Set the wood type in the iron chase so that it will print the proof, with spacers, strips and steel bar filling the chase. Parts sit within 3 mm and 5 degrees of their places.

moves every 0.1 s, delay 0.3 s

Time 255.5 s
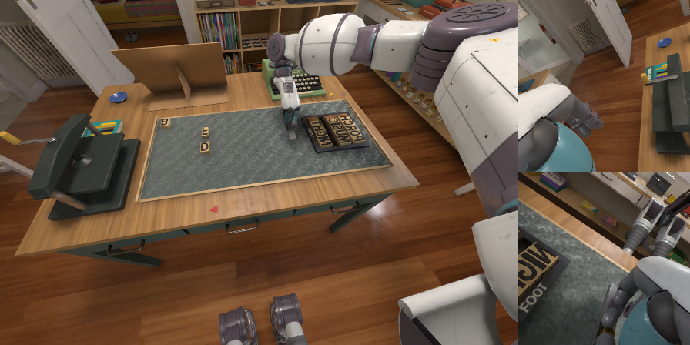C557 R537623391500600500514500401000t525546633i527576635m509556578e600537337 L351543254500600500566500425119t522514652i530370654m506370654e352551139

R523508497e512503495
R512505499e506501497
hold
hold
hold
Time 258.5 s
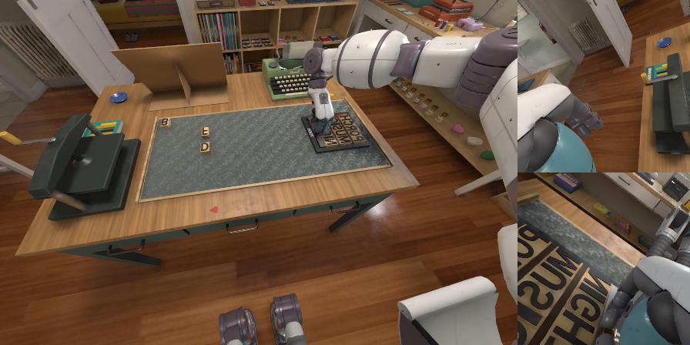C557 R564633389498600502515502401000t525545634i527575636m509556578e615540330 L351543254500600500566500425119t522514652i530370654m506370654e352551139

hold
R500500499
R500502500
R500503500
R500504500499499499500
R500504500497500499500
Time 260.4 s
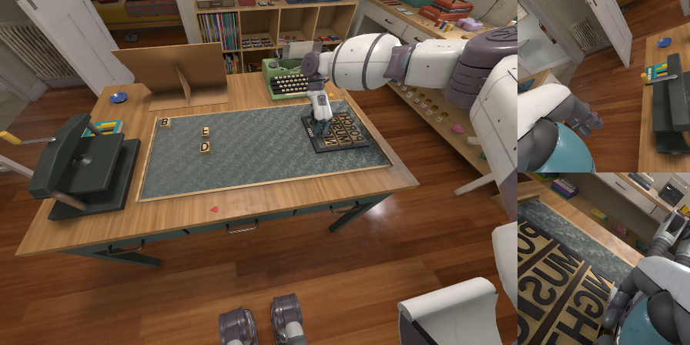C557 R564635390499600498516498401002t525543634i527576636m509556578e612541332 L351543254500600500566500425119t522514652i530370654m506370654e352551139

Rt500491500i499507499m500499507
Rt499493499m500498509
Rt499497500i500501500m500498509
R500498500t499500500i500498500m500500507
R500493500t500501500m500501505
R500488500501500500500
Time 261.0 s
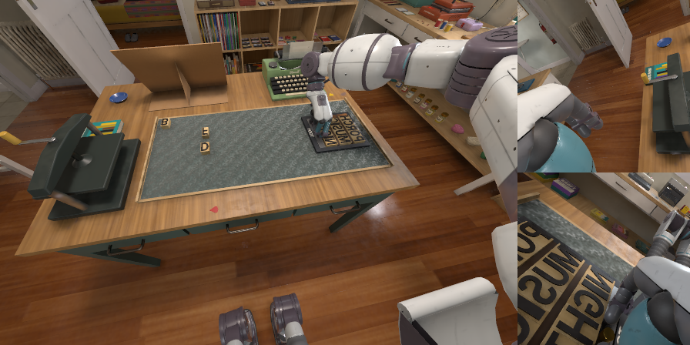C557 R564635389499600498516498401013t524535633i526583635m509553587e612542332 L351543254500600500566500425119t522514652i530370654m506370654e352551139

R500483499502500499500m500500502
R493480506502500499500m500500501
R482478521501500499500e478491511
R479482525e470492515
R486491515e482496508
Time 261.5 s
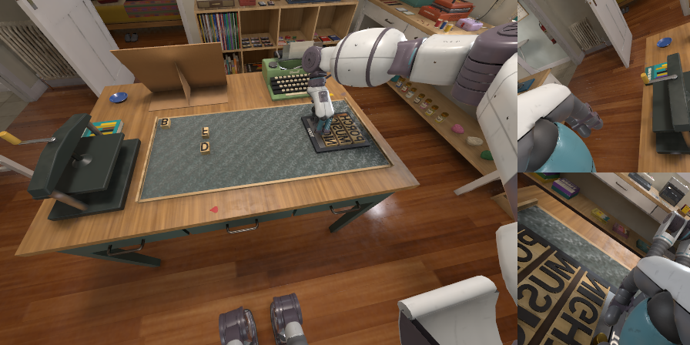C557 R563629390500600500516500401011t524536633i526581635m509554593e613539332 L351543254500600500566500425119t522514652i530370654m506370654e352551140

hold
hold
hold
hold
hold
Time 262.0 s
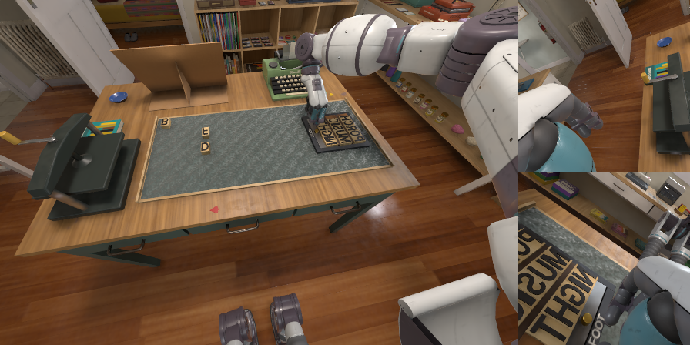C557 R558624397500600500516500401011t524536633i526581635m509554593e605537335 L351543254500600500566500425119t522514652i530370654m506370654e352551139

R498500501
R499500501
hold
hold
hold
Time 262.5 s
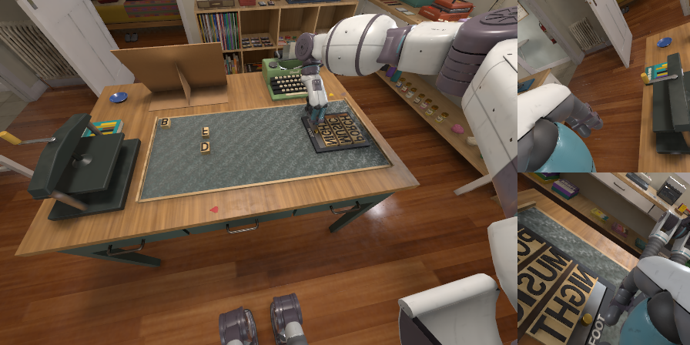C557 R557624397500600500516500401011t524536633i526581635m509554593e605537336 L351543254500600500566500425119t522514652i530370654m506370654e352551139

R509474498500502500500t500497500i500502500
R520448495500505500500t500494500i499505500e525476488
R534431492501509500500t500491501i499509500e537467480
R544437488500511500500t500491501i499510501e541472475
R554459486500513500500t497489507i498510506e545485471
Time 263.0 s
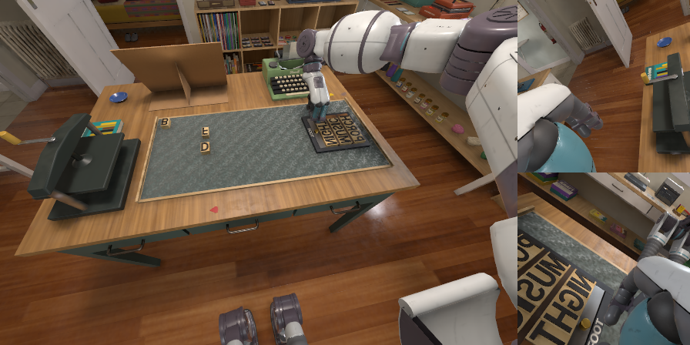C557 R561615396500600500513500401014t524534633i526583635m509554593e610533333 L351543254500600500566500425119t522514652i530370654m506370654e352551139

R560485485499515500500t496489512i498509511e544496470
R563500485498516500500t497489515i497511515e541503470
R563501485499516500500t500490512i499507512e539505469
R562500485500515500500t503491507i500504506e537504467
R562499484500515500500i500505503e534502467
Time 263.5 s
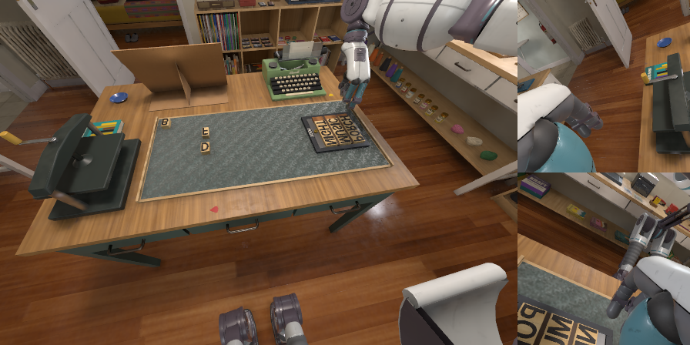C557 R587597389500600500490500401040t521517646i522600647m509554593e631526319 L351543254500600500566500425119t522514652i530370654m506370654e352551139

R562499484500515500500t502497501
R562501484499516500500t501499501
R561501485499516500500t499499500
R560500485500515500500t498500500e522503473
R555500486500513499500t498500500e518501475
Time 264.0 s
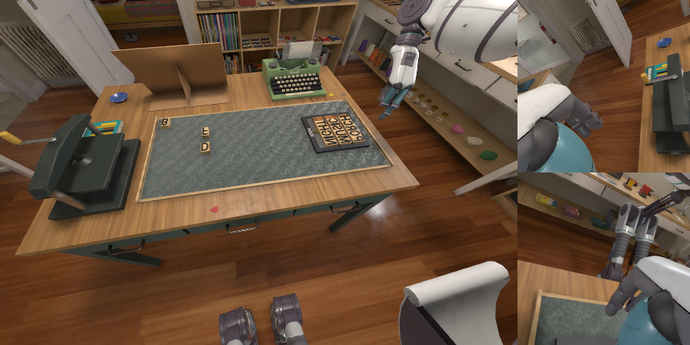C557 R619597381500600500463500407053t524508653i522608655m509554593e648528302 L351543254500600500566500425119t522514652i530370654m506370654e352551139

R549499488500512499500e514501479
R538500490500510499500
R527500494500507499500
R514501497
R505500499500501500500
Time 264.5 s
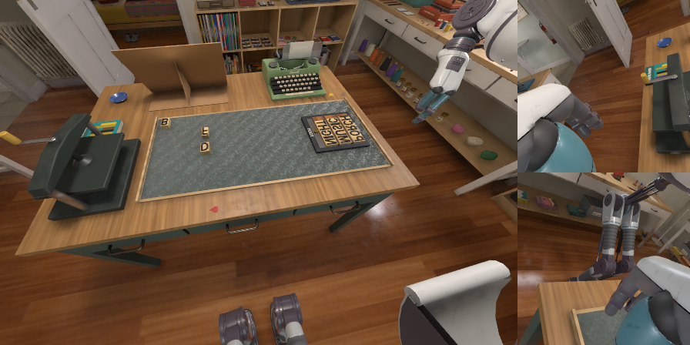C557 R645597374500600500443500418053t522508653i522609655m509554593e657530290 L351543254500600500566500425119t522514652i530370654m506370654e352551139

hold
hold
hold
hold
hold
R501500500
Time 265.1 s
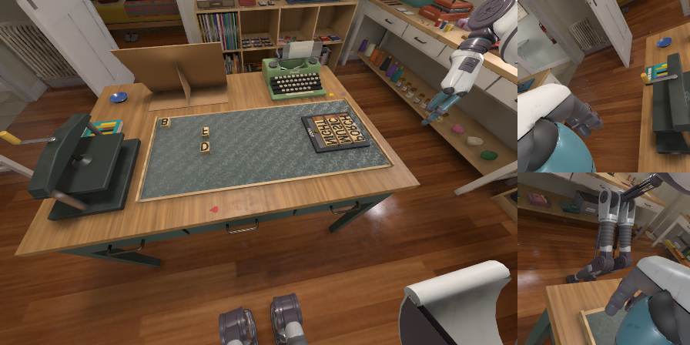C557 R649597373500600500440500420053t522508653i522609655m509554593e658530289 L351543254500600500566500425119t522514652i530370654m506370654e352551139

hold
hold
hold
hold
hold
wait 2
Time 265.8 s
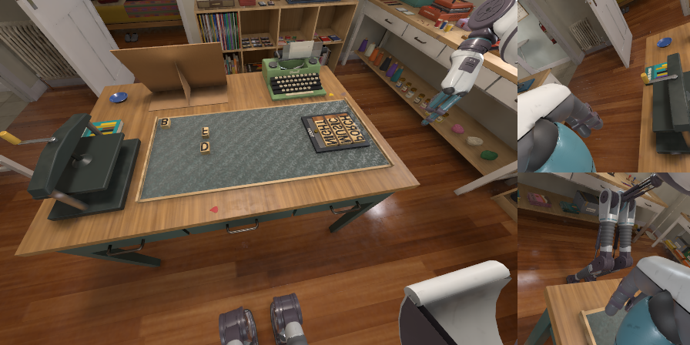C557 R649597373500600500440500420053t522508653i522609655m509554593e658530289 L351543254500600500566500425119t522514652i530370654m506370654e352551139

hold
hold
hold
hold
hold
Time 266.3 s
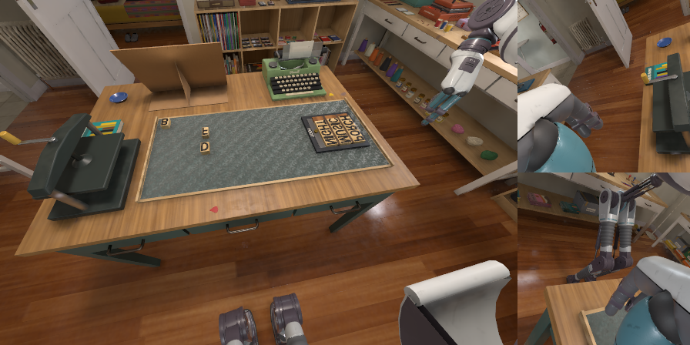C557 R649597373500600500440500420053t522508653i522609655m509554593e658530289 L351543254500600500566500425119t522514652i530370654m506370654e352551139

done
